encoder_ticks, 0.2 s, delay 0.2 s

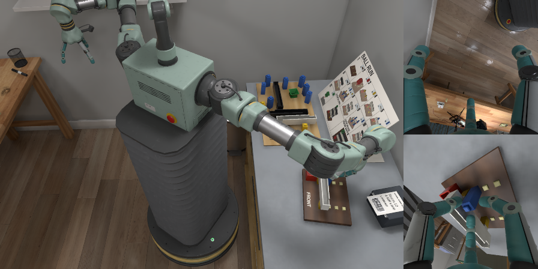R joints 98 102 -117 83 -107 104 -109, 200 -613 95, -15 33 -93, -59 -79 -19, 35, tips 0 -26 146, 22 13 147, -22 13 146. L joints 100 41 72 115 -61 -119 -28, 49 606 280, 0 0 -100, 0 -100 0, 142, tips 0 82 147, 71 -41 147, -71 -41 147. Torso joints 420. Base. Camera -608 -653 1170, 49 42 -77, 58 -81 -7
3166,3209,722,2997,833,3237,806,35,0,-26,146,22,13,147,-22,13,146,3187,2513,2871,3360,1349,694,1731,142,0,82,147,71,-41,147,-71,-41,147,420,0,0,2048

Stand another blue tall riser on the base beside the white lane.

3182,3134,763,3043,863,3252,1223,35,0,-26,146,22,13,147,-23,13,146,3187,2512,2872,3360,1349,695,1732,142,0,82,147,71,-41,147,-71,-41,147,420,0,0,2048
